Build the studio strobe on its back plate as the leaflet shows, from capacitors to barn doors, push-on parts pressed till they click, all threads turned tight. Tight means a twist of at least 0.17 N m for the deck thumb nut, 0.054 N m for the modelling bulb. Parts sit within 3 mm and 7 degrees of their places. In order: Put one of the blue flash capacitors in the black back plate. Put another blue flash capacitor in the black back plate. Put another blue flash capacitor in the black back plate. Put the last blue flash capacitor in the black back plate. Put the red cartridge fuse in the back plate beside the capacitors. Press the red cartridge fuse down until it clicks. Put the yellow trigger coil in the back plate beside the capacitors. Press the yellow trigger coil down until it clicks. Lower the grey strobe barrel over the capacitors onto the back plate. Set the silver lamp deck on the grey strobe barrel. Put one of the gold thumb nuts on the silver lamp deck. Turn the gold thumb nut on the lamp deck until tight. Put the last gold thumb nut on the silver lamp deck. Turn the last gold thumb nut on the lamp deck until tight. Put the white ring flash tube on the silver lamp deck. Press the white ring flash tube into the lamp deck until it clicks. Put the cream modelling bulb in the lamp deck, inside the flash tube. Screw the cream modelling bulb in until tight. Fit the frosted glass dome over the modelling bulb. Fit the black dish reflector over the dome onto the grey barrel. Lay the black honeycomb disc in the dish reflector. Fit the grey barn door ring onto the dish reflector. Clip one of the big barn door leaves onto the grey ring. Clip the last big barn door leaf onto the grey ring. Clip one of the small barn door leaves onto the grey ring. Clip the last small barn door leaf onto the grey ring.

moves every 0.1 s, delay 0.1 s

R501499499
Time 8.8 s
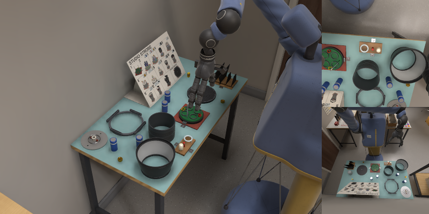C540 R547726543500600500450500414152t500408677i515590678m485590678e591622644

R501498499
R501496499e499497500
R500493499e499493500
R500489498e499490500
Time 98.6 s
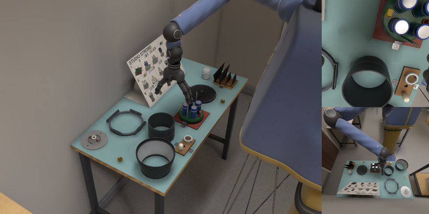C540 R517778605500600500592500462152t500408676i515590678m485591678e597648661

R489508479500537500500
R489508480500536500500e484515492
R490508479500537500500e483514491
R489508479500537500500
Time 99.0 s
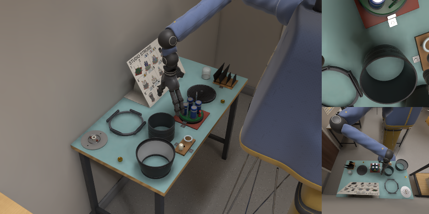C540 R512782595500600500550500414152t500408676i515590678m485591678e590655657

R489507480501537500500
R490508479501537500500
R490508480500536501500
R491507481500532501500e489515491
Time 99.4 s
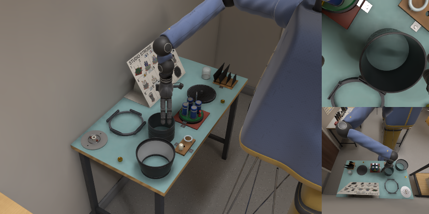C540 R507786586500600500495500400152t500408676i515590678m485591678e582662653

R492505484500528500500e488509492
R494504487500521500500e488500494
R496502491500514500500e489491497
Re494492499
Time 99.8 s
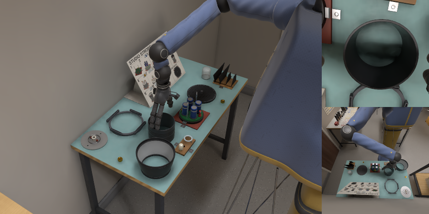C540 R503790579500600500453500412152t500408676i515590678m485591678e576666649

R500499498500501500500
hold
hold
R500509497
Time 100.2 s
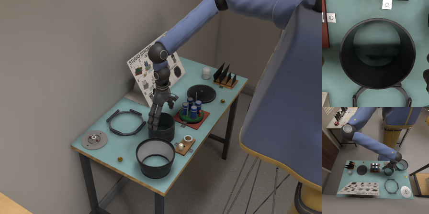C540 R502790578500600500448500415152t500408676i515590678m485591678e574664649

R499519496
R499520497
R500515499
R501507499
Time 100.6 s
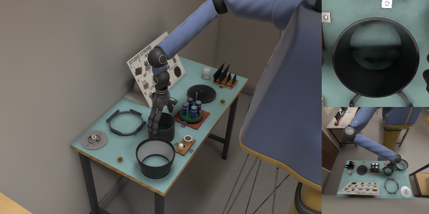C540 R502797578500600500448500415152t500408676i515590678m485591678e573668647

hold
hold
Rt500505500i500496500m500496500
Rt500506500i500495500m500495500
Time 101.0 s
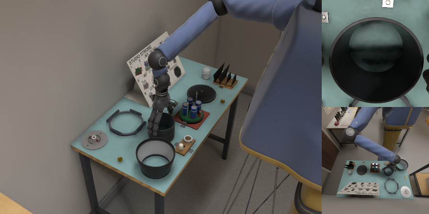C540 R502799578500600500448500415152t500408676i515590678m485591678e574669647

Rm500495500
R500499499t500504500i500496500m500496500
Rt500503500i500496500m500495500
Rt500503500i500496500
Rt500503500i500496500m500496500
Rt500503500i500497500m500496500
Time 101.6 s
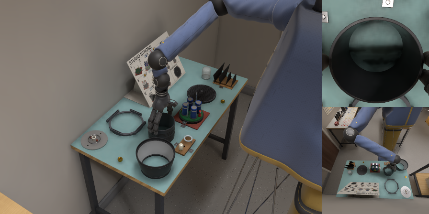C540 R502799578500600500448500415142t500417677i515581679m485581678e574669647

Rt500503500i500497500m500496500
Rt500503500i500497500m500501500
Rt500503500i500497500
Rt500504502m500495501
Rt500518504i500486503m500483503
Rt500532503i500475503m500472503
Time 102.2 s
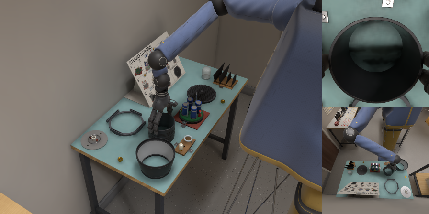C540 R502799578500600500448500415136t500421677i515578678m485579678e574669647

Rt500537502i500471503m500470503
Rt500537501i500471502m500470502
Ri500470502
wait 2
R501487503
R503473510e509481510
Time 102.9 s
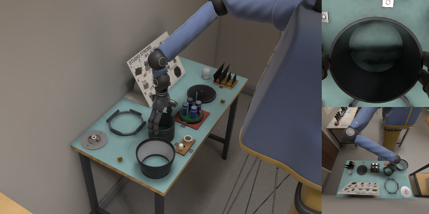C540 R502799578500600500448500415131t500423678i515576679m485576679e574669647

R505461521
R508454530
R509451535
R509452536e529469517
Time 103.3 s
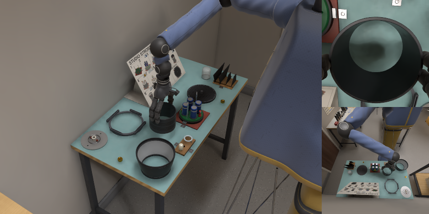C540 R504784587500600500448500415131t500423678i515576679m485576679e581659653

R513453536e532470516
R518454535e537471516
R529460531e543476515
R539467527e549481514
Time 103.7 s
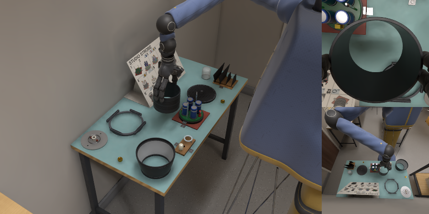C540 R510764604500600500448499415131t500423678i515576679m485576679e596645661

R549479518e554490512
R556493509e553494509
R553510505e544491506
R543525502e534502503
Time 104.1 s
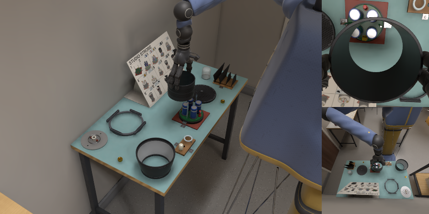C540 R531755613500600500448500415131t500423678i515576679m485576679e620639666

R525541501e516517500
R509552500e500525498
R501551499e493525497
R500544498e496525497
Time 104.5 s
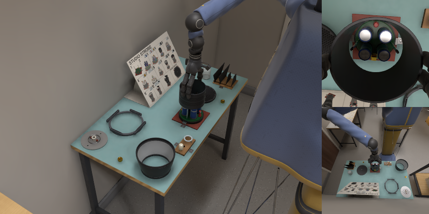C540 R543773614501600500448500414131t500423678i515576679m485576679e626644667

R501532499e501524497
R501519498e504518498
R501507499e504508499
hold
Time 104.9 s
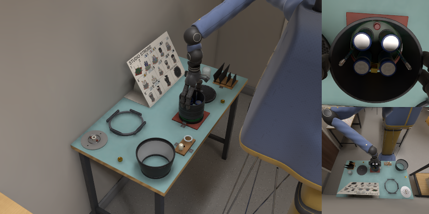C540 R543789614501600500448500415131t500423678i515576679m485576679e625654666

hold
R499498498
hold
hold
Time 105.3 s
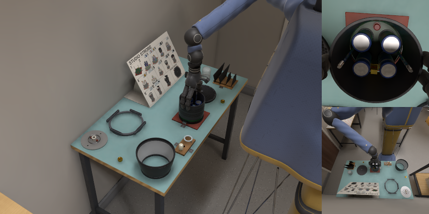C540 R543790614500600500448500415131t500423678i515576679m485576679e625654665

hold
R501497498501500500500
hold
hold
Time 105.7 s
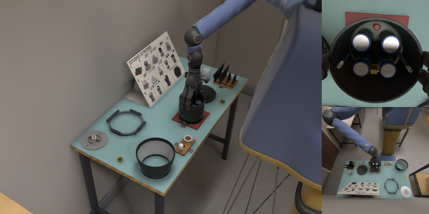C540 R543790614500600500448501415131t500423678i515576679m485576679e625654665

R501498499
hold
hold
hold
R500497499500500499500
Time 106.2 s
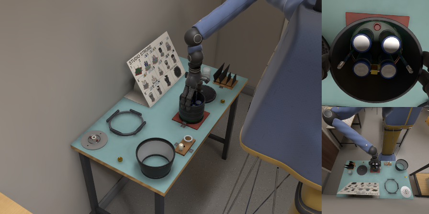C540 R543790614500600501448501415131t500423678i515576679m485576679e625654665

hold
hold
hold
R501499498
R501501498
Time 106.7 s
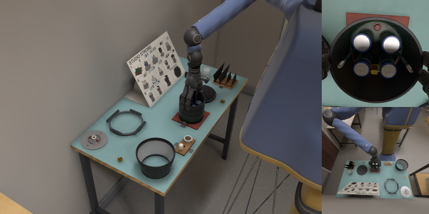C540 R543790614501600500448501415131t500423678i515576679m485576679e624654665

R501502499500500501500
R501503499
R501503499
R500503498
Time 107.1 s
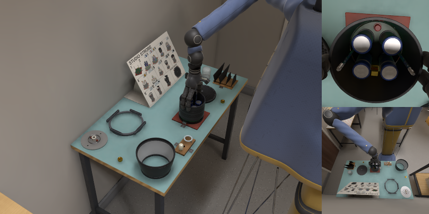C540 R544792614500600500448500415131t500423678i515576679m485576679e625655665

R500502498
hold
hold
hold
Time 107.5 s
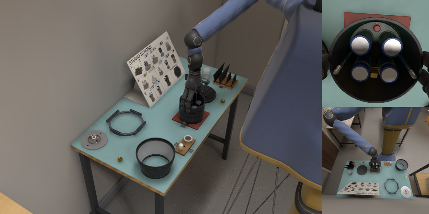C540 R544793614500600500448500415131t500423678i515576679m485576679e625656665

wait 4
R500497499t500531502i500473503m500473502
Rt500514502i500488502m500488502
Rt500499500i500501500m500501500
R500496498t500499500i500502500m500502500
R500490498t500498500i500503500m500503500
R500486499t500497500i500504500m500504500
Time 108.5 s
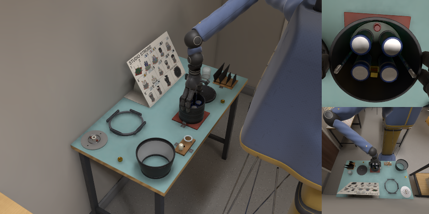C540 R543792614500600500448500415136t500420677i515578679m485578679e625656665

R501486499t500490500i500510500m500510500
R501489498m500508500
hold
Rm500501500
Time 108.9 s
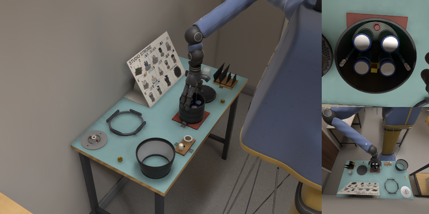C540 R544788614500600500448500415152t500412677i515587678m485587678e626654666

R500498499
hold
R500496499t500504500i500497500m500496500
R500486498t500511500i500489500m500489500
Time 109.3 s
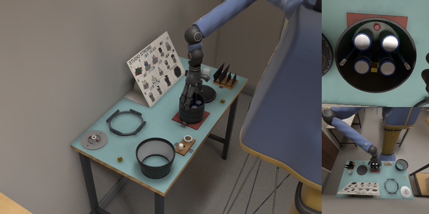C540 R543787614500600500448500415152t500410677i515589678m485588678e626654666

R498474497t500511500m500489500
R487470493t500510499i500490499m500490499
R473473489t500507499i500490499m500490499e473489498
R458489485t500506499i500490499m500489499e454496494
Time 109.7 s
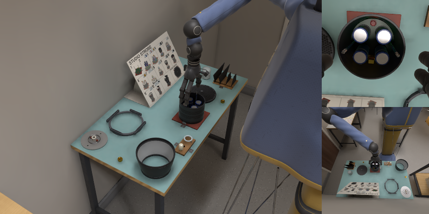C540 R539777613500600500448500414130t500423677i515576678m485575678e625650666

R448505481t500506500i500489500m500488500
R445512479t500507500i500488500m500487500
R446512480t500507500i500487500m500487500
R447512480t500508500i500488500m500488500e448511482
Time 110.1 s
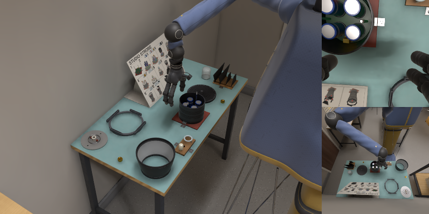C540 R517779605501600500448501415109t500430677i515562678m485560678e602651662

R448512480t500508500i500488500m500488500e450510480
R447512480t500509500i500488500m500488500e451512477
R446512479t500509500i500488500m500488500e453514475
R446512480t500510500i500488500m500488500e454513473
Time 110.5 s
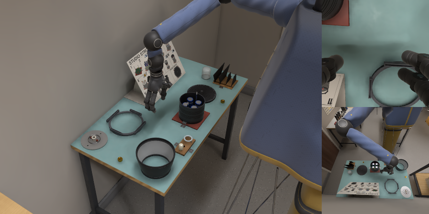C540 R496785597501600500448501415088t500439677i515550678m485548678e578656652

R446513480t500510500i500488500m500488500e454512470
R447512480t500511500i500488500m500488500
R447512480t500512500i500488500m500488500
R446512480t500512500i500488500m500489500
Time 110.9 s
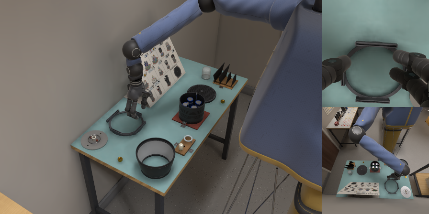C540 R469792587501600500448500415059t500452677i515534678m485533678e557661638

R445512480t500512500i500495500m500495500
R446512480t500512500i500495500m500496500e458511455
R447513481t500512500i500497500e458510451
R446512481t500502499m500498499e459512445
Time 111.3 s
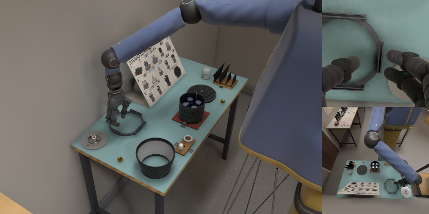C540 R444798578502600499448500415036t500467677i515526678m485525678e537666620

R447512481t500511496i500489497m500489497e462513440
R451510482t500502500i500499500m500499500
R460509485t500512498i500493498m500494499
R471506489t500498502i500504501m500505502
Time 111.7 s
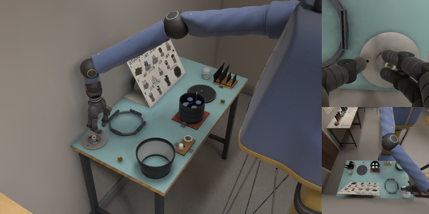C540 R422804570502600499448500415023t500475675i515520677m485519677e520671593

R481503494t500502500i500499500m500499500
R491501498t500497501i500505501m500504501
Rt500499501i500503501
R501499499
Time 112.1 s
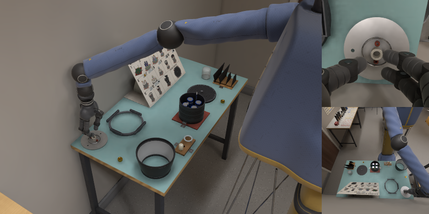C540 R414806568501600500448500415023t500476676i515521677m485521677e513674578

hold
R501500498
R502510498
R503520497501500501500
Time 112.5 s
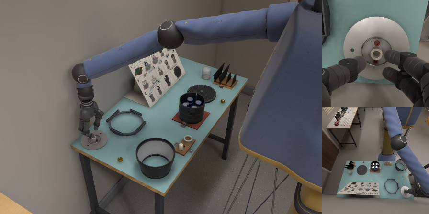C540 R414806568501600500448500415026t500475677i515523678m485523678e513674578

R502522497
R501516499
R502508500
R502501499
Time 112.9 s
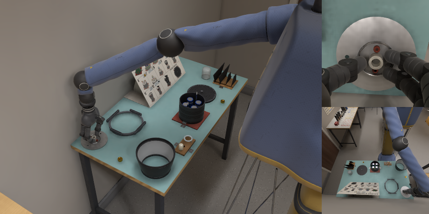C540 R415815567500600500448501415025t500476676i515523678m485523678e513681571

hold
hold
R502500499t500504500i500495500m500496500
R502501499
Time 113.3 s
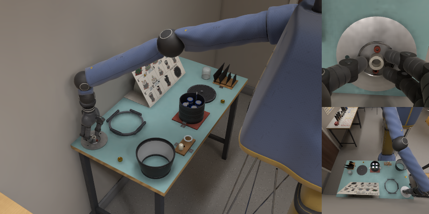C540 R415815567500600501448500415024t500476676i515523678m485522678e513681572

Rt500504500
Rt500504500i500496500m500496500
Rt500499500i500496500
R501498498i500501500m500496500
Rt500501500i500499500m500501501
